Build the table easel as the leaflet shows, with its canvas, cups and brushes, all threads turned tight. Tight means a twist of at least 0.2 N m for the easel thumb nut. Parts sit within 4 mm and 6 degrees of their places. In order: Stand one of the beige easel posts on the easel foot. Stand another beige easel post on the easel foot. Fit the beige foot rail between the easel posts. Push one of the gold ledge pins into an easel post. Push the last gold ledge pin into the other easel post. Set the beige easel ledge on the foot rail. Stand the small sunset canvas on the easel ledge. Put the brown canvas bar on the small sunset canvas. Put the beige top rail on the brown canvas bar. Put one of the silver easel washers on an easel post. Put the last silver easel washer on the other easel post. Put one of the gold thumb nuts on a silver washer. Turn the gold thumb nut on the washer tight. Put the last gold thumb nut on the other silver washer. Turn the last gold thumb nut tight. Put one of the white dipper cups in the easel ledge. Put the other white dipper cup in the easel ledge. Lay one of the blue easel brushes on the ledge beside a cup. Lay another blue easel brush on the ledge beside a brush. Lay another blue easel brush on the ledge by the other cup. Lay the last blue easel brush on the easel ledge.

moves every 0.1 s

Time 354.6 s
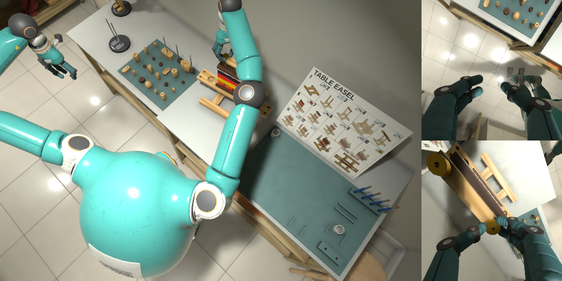C569 R517706418498600500405498468015t500483645i512514645m488518646e528663346 L363700395501600500595500467030t500525646i512477647m488477647e319663337

hold
hold
Ri500488495
R499499500499503500500t500520491
R499499499499515500500
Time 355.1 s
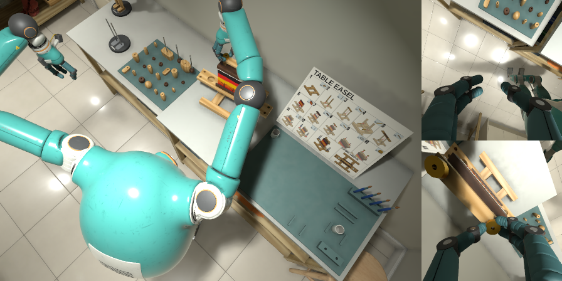C569 R517706418497600500405497470015t500483645i512514645m488518646e528663346 L363700395501600500595500467030t500525646i512477647m488477647e319663337

R500499499500525500500
R500499500501519500500
R500499500500508500500
Rt500519491i500490496
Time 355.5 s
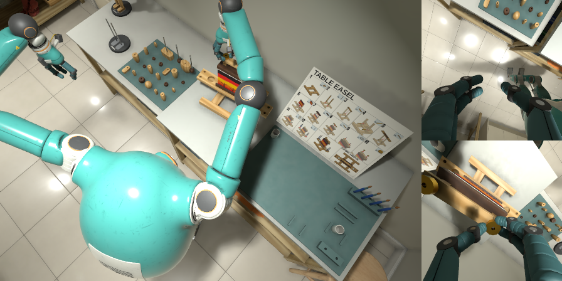C569 R517706418497600500400497494014t500484644i512513645m488518646e529663346 L363700394501600500595500467030t500525646i512477647m488477647e319663337

hold
Rt500514494i500493497m500486495
Rt500505498i500498499m500495498
Rt500499500i500501500m500501500
Rt500498500i500502500m500502500
